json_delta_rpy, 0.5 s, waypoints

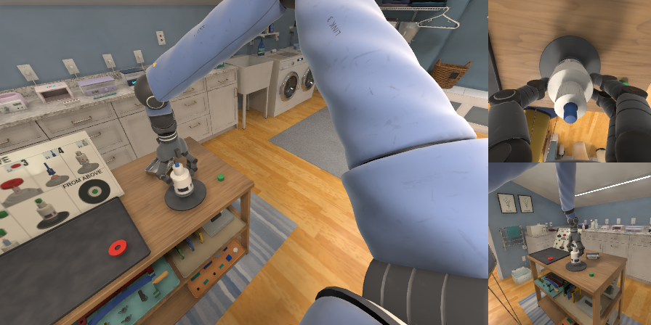R 737 -32 899, 0 0 -100, 38 -93 0, 65, tips 0 -45 176, 15 43 178, -15 43 178. Camera 134 -39 1430, 69 -32 -65, -42 -91 0

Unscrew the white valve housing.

{"arm": {"position": {"x": 0.4, "y": -1.4, "z": 1.9}, "rotation": {"roll": -0.1, "pitch": -0.2, "yaw": 42.6}, "grip": 0.45, "thumb": {"thumb_x": 0.0, "thumb_y": -2.2, "thumb_z": 0.0}, "index": {"index_x": 0.0, "index_y": 2.3, "index_z": 0.1}, "middle": {"middle_x": 0.0, "middle_y": 2.4, "middle_z": 0.2}}}
